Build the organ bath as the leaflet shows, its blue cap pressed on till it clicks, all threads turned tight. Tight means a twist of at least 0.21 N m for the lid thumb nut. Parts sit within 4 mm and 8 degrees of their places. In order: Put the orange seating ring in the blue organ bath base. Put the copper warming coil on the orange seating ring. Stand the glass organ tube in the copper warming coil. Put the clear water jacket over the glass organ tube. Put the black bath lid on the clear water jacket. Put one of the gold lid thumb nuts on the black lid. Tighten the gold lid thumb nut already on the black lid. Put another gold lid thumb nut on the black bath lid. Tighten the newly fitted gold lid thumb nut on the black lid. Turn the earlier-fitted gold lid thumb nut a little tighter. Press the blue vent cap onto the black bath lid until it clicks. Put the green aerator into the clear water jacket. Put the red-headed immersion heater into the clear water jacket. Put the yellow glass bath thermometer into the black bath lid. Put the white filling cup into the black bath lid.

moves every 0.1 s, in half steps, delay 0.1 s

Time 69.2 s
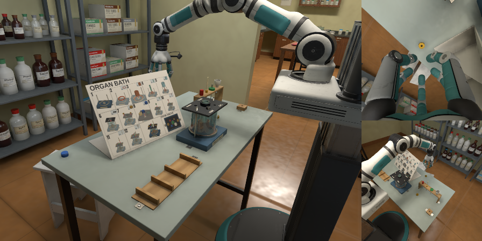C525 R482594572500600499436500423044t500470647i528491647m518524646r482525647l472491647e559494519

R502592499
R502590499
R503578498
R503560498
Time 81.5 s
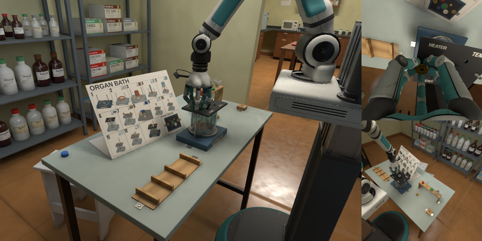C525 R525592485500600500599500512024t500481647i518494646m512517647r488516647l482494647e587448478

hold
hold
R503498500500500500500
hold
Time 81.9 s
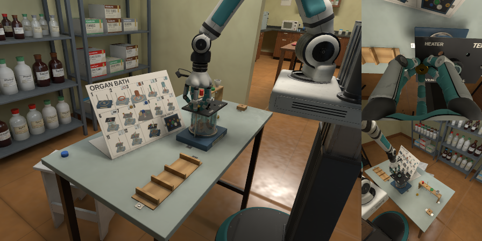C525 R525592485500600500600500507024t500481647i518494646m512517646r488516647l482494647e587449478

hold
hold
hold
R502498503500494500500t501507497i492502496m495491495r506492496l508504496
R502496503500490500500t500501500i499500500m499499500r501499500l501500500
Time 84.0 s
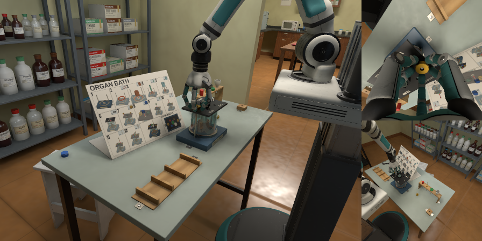C525 R525592486500600501412500547035t500474646i524492647m515521646r485521646l475492647e587448477

R503498500500394500500
R503498500500394500500
R503498500500392500500
R503498500500392500500
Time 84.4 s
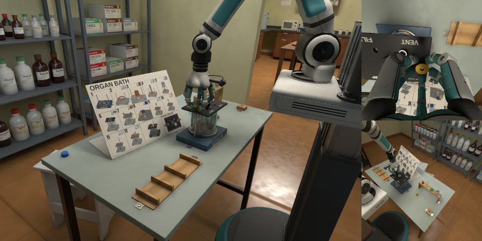C525 R525592486500600501405500470035t500474646i524492647m515521646r485521646l475492647e587448477

R503498500500392500500
R503498500500392500500
R501498502500392500500
R501498502500394500500
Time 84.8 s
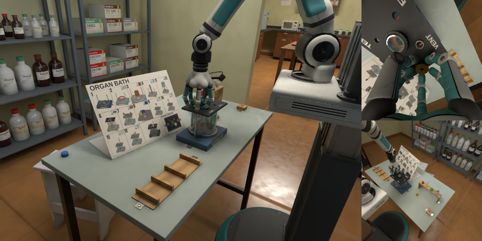C525 R525592486500600500455500411035t500474646i524492647m515521646r485521646l475492647e587448478

R503498500500394500500
R504498502500392500500
R504498502500392500500
R503498500500392500500
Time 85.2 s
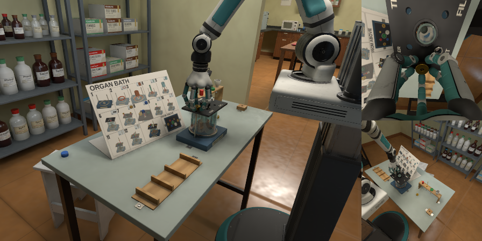C525 R525592486500600500532500405035t500474646i524492647m515521646r485521646l475492647e587448478

R503498500500392500500
R503498500500392500500
R503498500500412500500t500502500i497501500m499498500r501498500l503501500
R503498500500450500500t500506500i493502500m497495500r503495500l506502500
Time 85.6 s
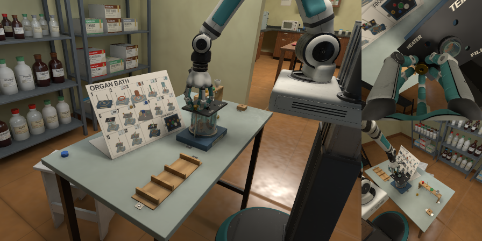C525 R525592486500600500588500452035t500474646i524492647m515521646r485521646l476492647e587448478

R503498500498478501500t500509500i490503500m495493500r505493500l509503500
R503498500498488501500t500510500i494502500m494492500r506492500l505501500
R504500502500512500500t500505500i499500499m499498500r500501500l500500499
R504500502500558500500t500502498i492502496m497496497r503496497l507502496
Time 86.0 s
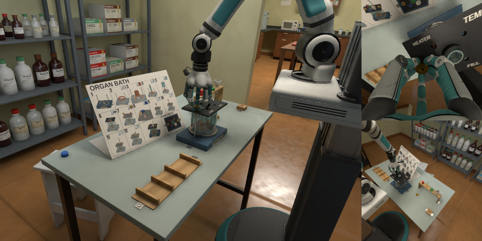C525 R525592486500600500591500459024t500481648i520494648m512516648r488517648l479493648e587448478

R503502500500592500500t500506495i487504493m494491493r507490493l513505493
R503500500500606500500t500510493i482506490m490487490r510485490l518506490
R503498500500606500500i484505490r509487491l517505491
R503498500500606500500i484505491m490489492r508487492
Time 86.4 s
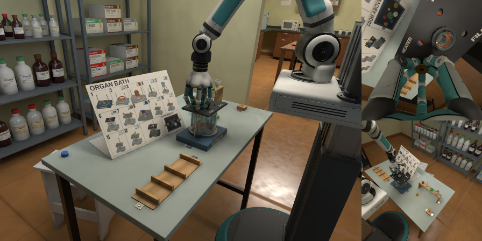C525 R525592486500600500532500405023t500481646i518494647m512515646r489516646l480494646e587448478

R501498502500606500500t500509495l516505492
R501498502500606500500
R501498502500606500500
R501498502500606500500
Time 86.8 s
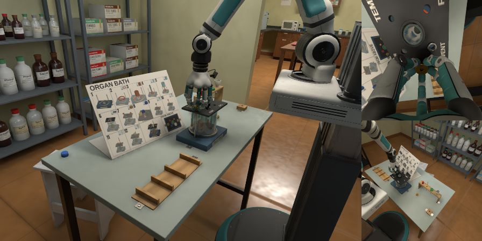C525 R525592485500600500465500406023t500481646i518494647m512515646r489516646l481494646e587448478

R501498502500606500500
R501498502500606500500
R501498502500604500500m489490492
R502498503500604500500
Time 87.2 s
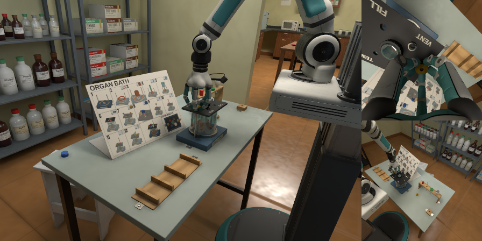C525 R525592485500600500409500458023t500481646i518494647m512515646r489516646l481494646e587448478

R502498503500606500500
R502498503501606502500
R502498503501606502500
R502498503500606500500
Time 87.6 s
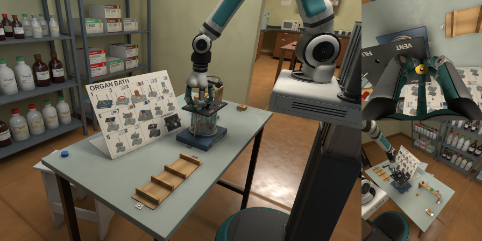C525 R525592485500600501406500534023t500481646i519494647m512515646r489516646l481494646e587448477

R502498503500606500500
R502498503500606500500
R502498503500606500500m488491492l515505492
R502498503500606500500
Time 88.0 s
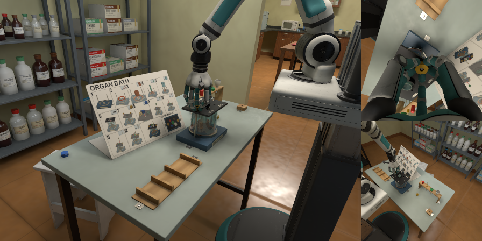C525 R525592485501600500457500590023t500481646i518494647m512515646r489516646l481493647e586449478

R502498503501606502500
R502498503501606502500
R504498502500606500500
R504498502500606500500
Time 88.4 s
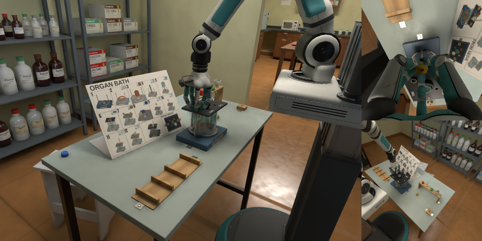C525 R525592485500600500533500594023t500481646i518494647m512515646r488516646l481493647e586449478

R504498502500606500500
R504498502500606500500
R504498502500606500500
R504498502500604500500
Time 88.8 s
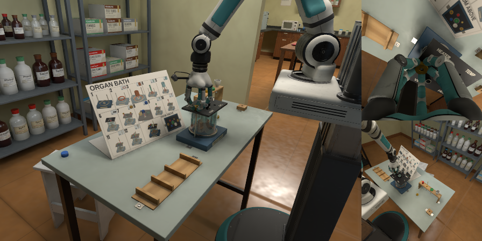C525 R525592485500600499590500543023t500481646i518494647m512516646r488516646l480493647e586449478

R504498502501582502500
R504498502500542500500
hold
R504498502502500499500
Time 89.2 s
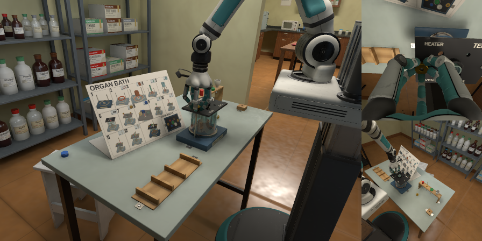C525 R525592486500600499600500507023t500481646i518494647m511516646r488516646l480493647e586449478

hold
hold
hold
R503498500500496500500t500505498i492502496m495495497r505494497l508503496
R503498500500492500500t500501500i499500500m500499500r501500500l501500500
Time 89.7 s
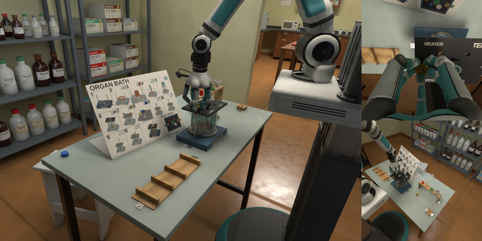C525 R525592486500600500600500508023t500481646i518494647m511516646r488516646l480493647e586449478

R503498500500490500500t500499500i501500500m500501500r500501500l499500500
R503498500500482500500m500501500r500501500
R503500500500448500500t500499499i501500499m500501499r500501499l499500499
R503500500500414500500t500499499i501499499m501501499r500501499
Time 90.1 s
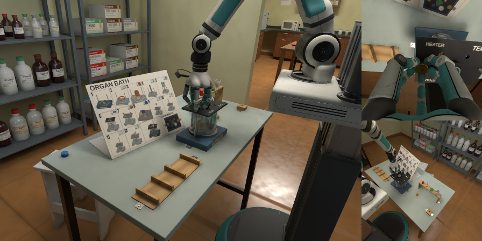C525 R525592486500600500598500520026t500479646i520494647m512517646r486517647l479492647e586449478

R503498500500396500500t500497499i502498499m502502499r498502499l497499499
R503498500500392500500t500497500i502498500m502502500r498502500l497499500
R503498500498392501500r499501500
R503498500498392501500i503499501m501501501r500501501
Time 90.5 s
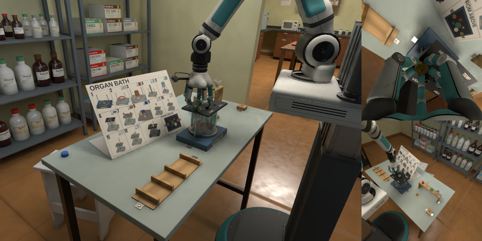C525 R525592485500600500557499582032t500476646i522493646m513519645r485519646l476492646e586449478

R504498502500394500500i502500500m501501501
R503498500500392500500
R503498500500392500500r500501500
R501498502500392500500t500499501l500501500
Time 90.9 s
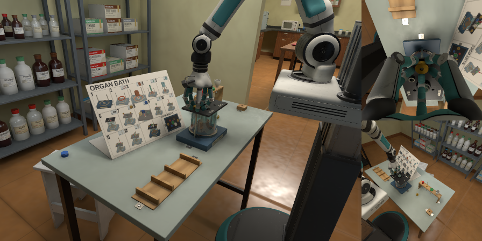C525 R525592485500600500482500598033t500475646i524492646m514520646r485520647l476492646e587448477

R503498500500392500500
R503498500500392500500m501501500
R503498500500394500500
R501498502500394500500
